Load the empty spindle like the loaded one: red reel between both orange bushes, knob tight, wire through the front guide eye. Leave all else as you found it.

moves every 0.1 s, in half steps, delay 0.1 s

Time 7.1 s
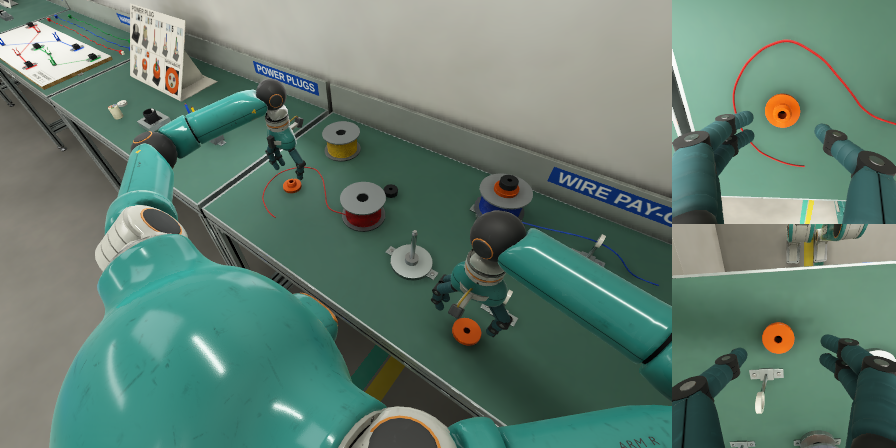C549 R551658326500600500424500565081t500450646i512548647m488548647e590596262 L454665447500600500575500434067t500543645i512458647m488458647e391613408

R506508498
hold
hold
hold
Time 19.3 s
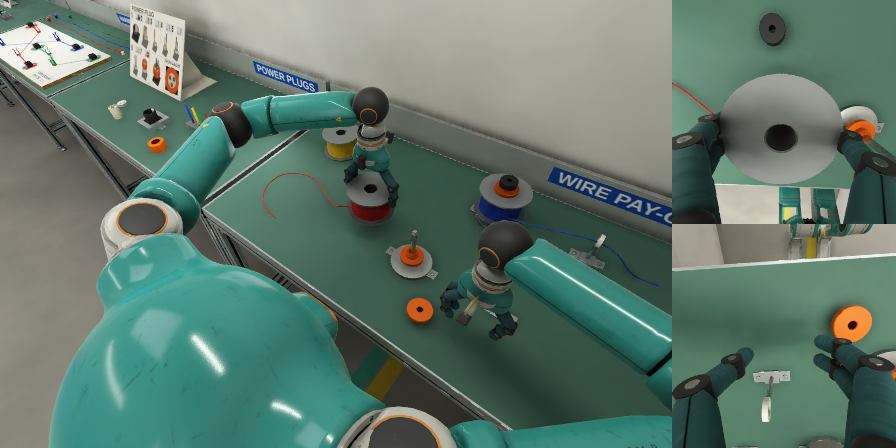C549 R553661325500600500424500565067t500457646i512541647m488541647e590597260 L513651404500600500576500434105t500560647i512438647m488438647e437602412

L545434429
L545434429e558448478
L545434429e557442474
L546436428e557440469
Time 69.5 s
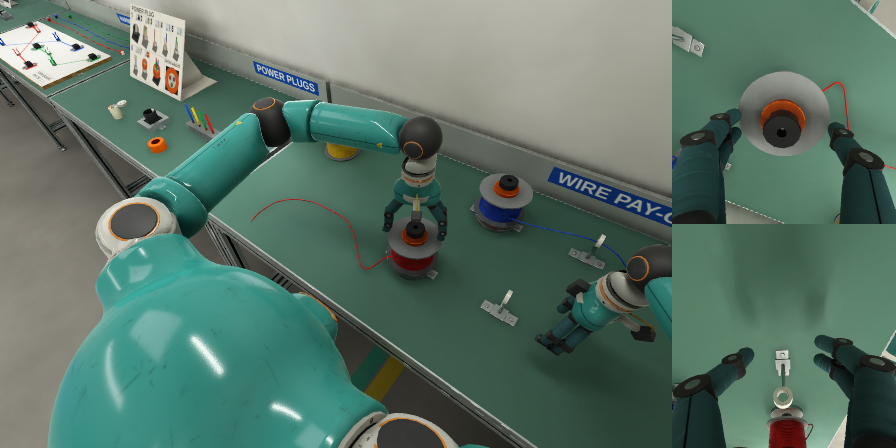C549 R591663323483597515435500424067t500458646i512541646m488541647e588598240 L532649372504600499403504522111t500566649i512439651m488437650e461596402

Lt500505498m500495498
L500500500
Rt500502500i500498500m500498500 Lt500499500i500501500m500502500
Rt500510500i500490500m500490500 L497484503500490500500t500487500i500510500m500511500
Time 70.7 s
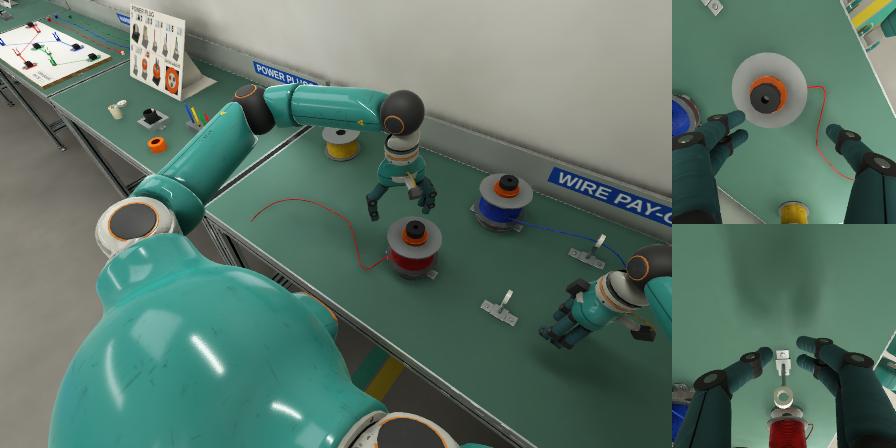C549 R591663323483597515435500424026t500479645i512522646m488522646e588598240 L524639377504600500402504481086t500555646i512451647m488454646e453591407

Rt500501500i500497500m500498500 L444520533500464500500t500491499i500513485m500512487
Rt500495502i500501502 L442522534500464500500t500491495i500510488m500504493
L442522534498464501500t500491491i500504493m500503496
Ri500502501m500502501 L442524534498464501500t500490489i500502498e435500514
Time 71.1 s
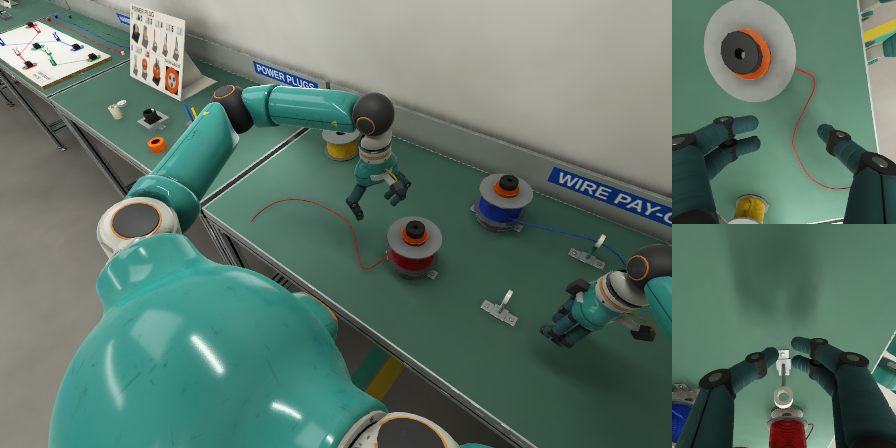C549 R591663323483597515435500424017t500483644i512517646m488517646e588598240 L512643384504600501411504455059t500544644i512468633m488469632e440593411

L442524534498464501500t500490492i500500499m500500499
L442524534498464501500t500490499i500506498m500506498
L442522534500464500500t500503501i500501500m500501500
L444522536500464500500t500501496
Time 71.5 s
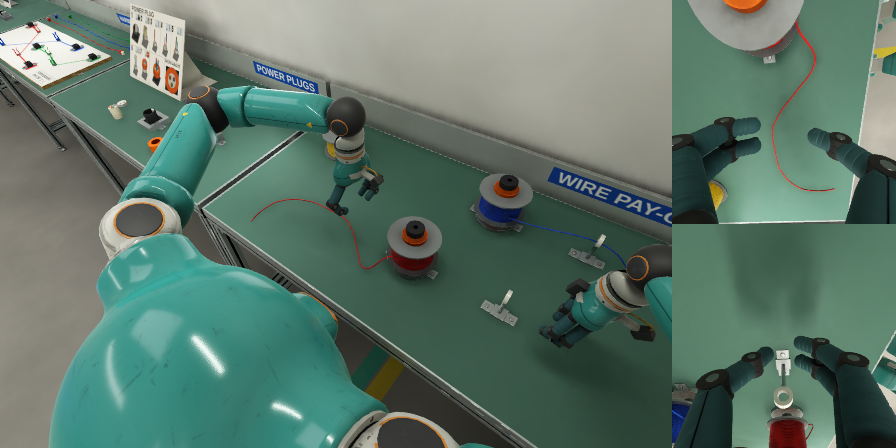C549 R591663323483597515435500424022t500480645i512519647m488519646e588598240 L499648392503600501426502432044t500532634i512471630m488470630e426593414

L444522536500464500500t500499495
L442522534498464501500t500493497i500505499m500505499
L442522534498464501500t500499498i500499500m500499500
L442524534498464501500t500500499i500499500m500499500
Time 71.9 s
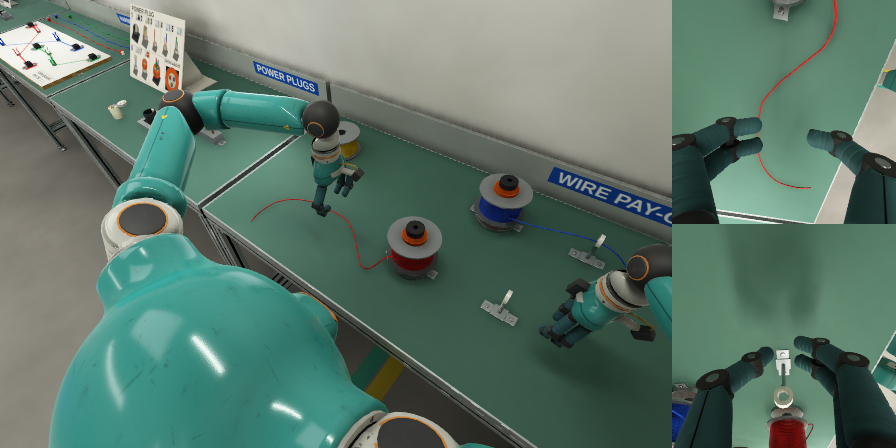C549 R591663323483597515435500424022t500480645i512519647m488519646e588598240 L487653399502600501447502415041t500530630i512472630m488472630e412594414

L442524534500462500500t500502500i500497501m500497501
L442522534500462500500t500501500
L442522534500464500500i500499500
L442524534498464501500m500499500
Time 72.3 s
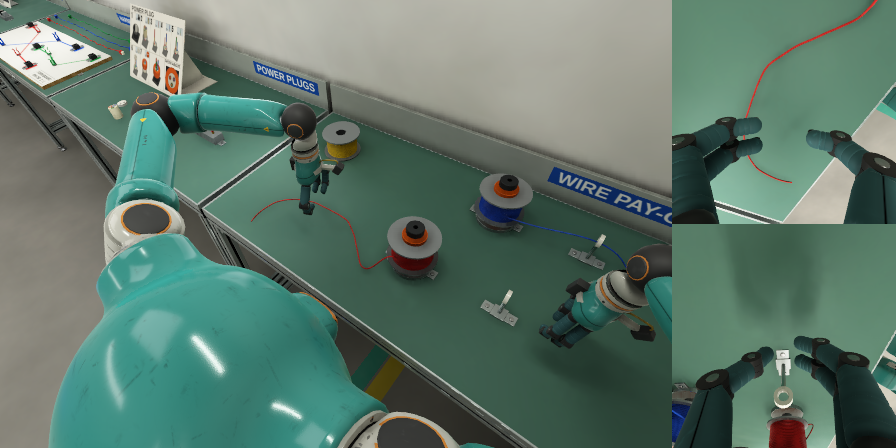C549 R591663323483597515435500424022t500480645i512519647m488519646e588598240 L475658407502600501473501404043t500531630i512470631m488471631e399593411

L442524534498464501500
L442522534500464500500
L441522536500464500500
L441522536500464500500
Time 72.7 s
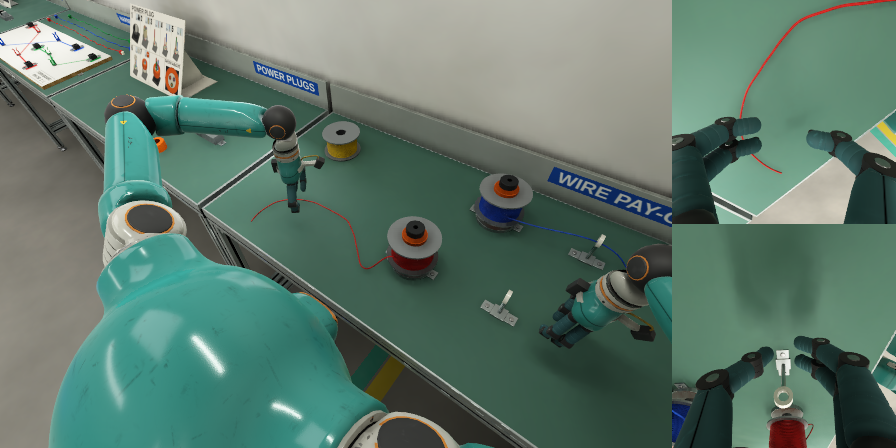C549 R591663323483597515435500424022t500480645i512519647m488519646e588598240 L462663414501600501500501400044t500531629i512470631m488470631e388591407

L442522534498464501500
L442522534498464501500
L444522536500464500500
L447520533500466500500
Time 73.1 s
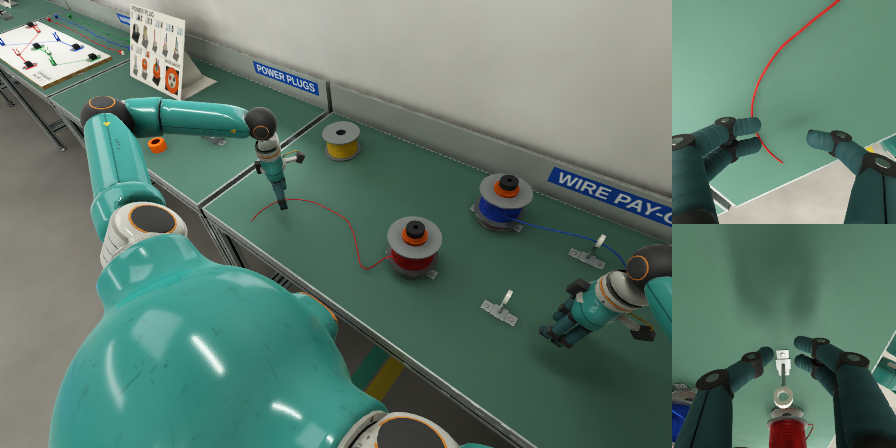C549 R591663323483597515435500424022t500480645i512519647m488519646e588598240 L450668422500600500527500404044t500531629i512470631m488470631e380588403

L453518528500470500500
L469514519501480502500
L488506508501492502500
L498500501500498500500
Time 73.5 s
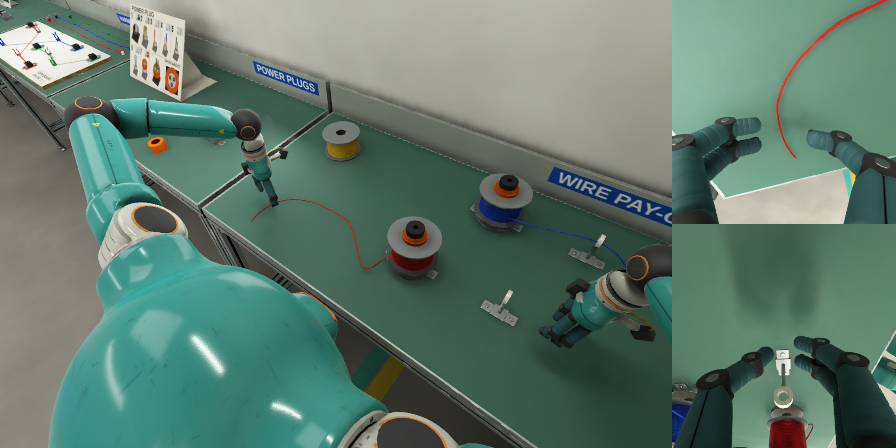C549 R591663323483597515435500424022t500480645i512519647m488519646e588598240 L440672428500600500547500411044t500531629i512470631m488470631e376586400

hold
L499500498t500497500i500502500m500502500
L496514498500492500500t500489500i500510500m500510500
L492530499500482500500t500488500i500512500m500512500
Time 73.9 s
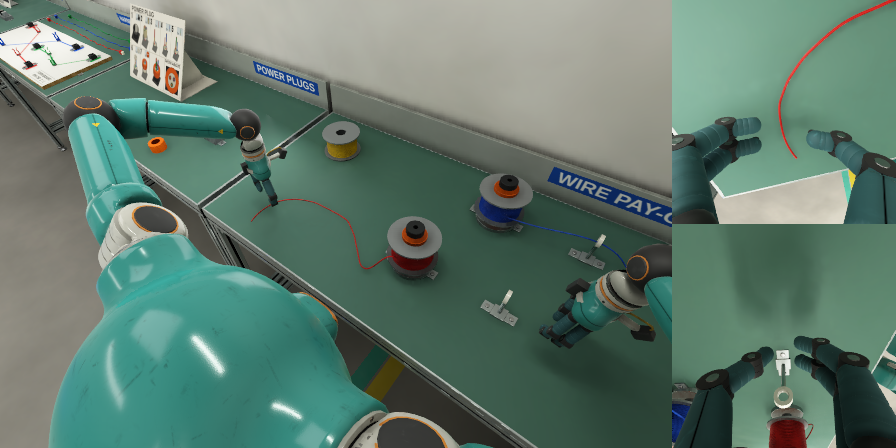C549 R591663323483597515435500424022t500480645i512519647m488519646e588598240 L440672428500600500547500412043t500530629i512470631m488470631e375586400

L493528501500484500500t500490500i500512500m500512500
L497512503500492500500i500505500m500505500
L497512500500494500500t500506499i500501499m500501499
L496522498500490500500t500499497i500505497m500506497e505502503
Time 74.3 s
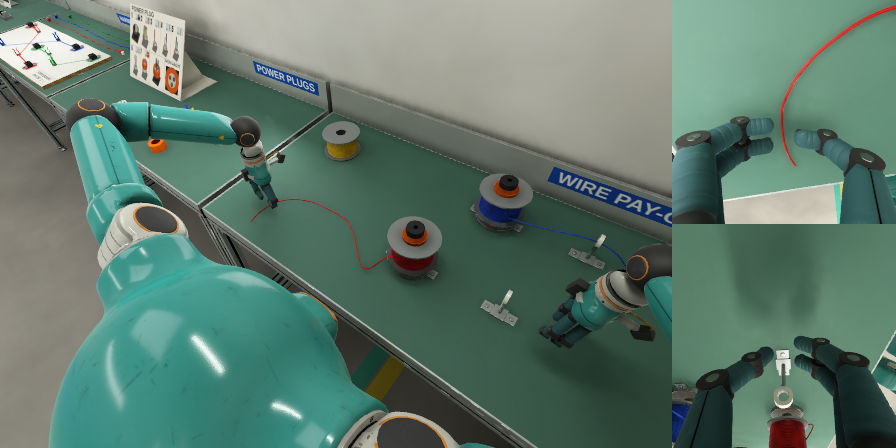C549 R591663323483597515435500424022t500480645i512519647m488519646e588598240 L439677428500600500556500417018t500518630i512483631m488483631e375588400

L497528500500490500500t500498500i500502500m500502500
L498524501t500499500i500500501
L497522500t500492497i500506498m500506498
L498518501t500499500i500500501m500501500
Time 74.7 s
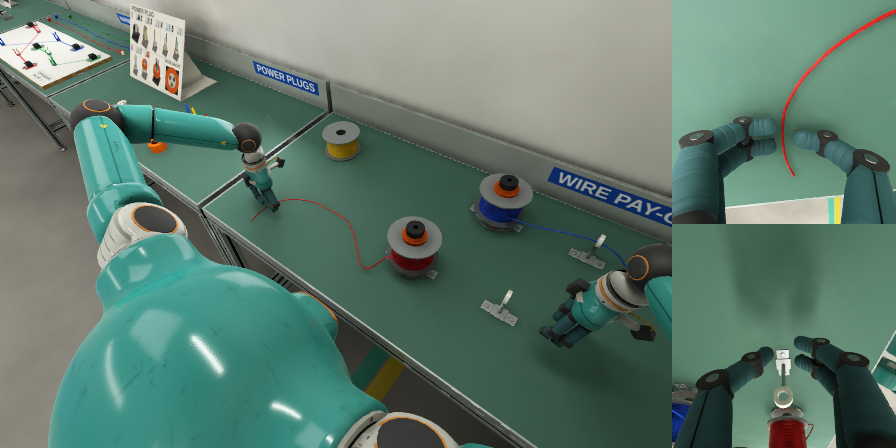C549 R591663323483597515435500424022t500480645i512519647m488519646e588598240 L438682428500600500560500420016t500518629i512485630m488485630e376589401

L500514500t500499502i500499501m500498501
hold
Lt500502502i500496502
L500506500t500503502i500496502m500495502
